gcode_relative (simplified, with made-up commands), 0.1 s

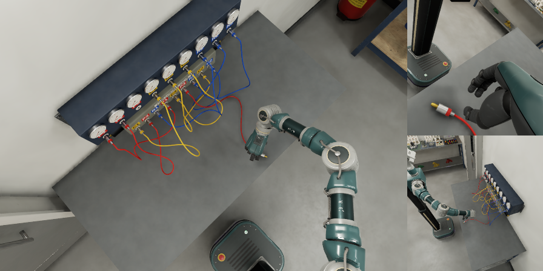R 447 -369 81, -12 1 -99, -35 94 5, 24, tips 15 27 124, 24 66 125, 6 66 125, -10 40 66, -21 39 59. Base. Camera 457 -53 1322, 16 -15 -97, -69 -72 0

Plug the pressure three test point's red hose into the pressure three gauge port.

G91 G1 X-2.2 Y-3.2 Z-8.0 A0.0 B0.0 C0.0 S24.5
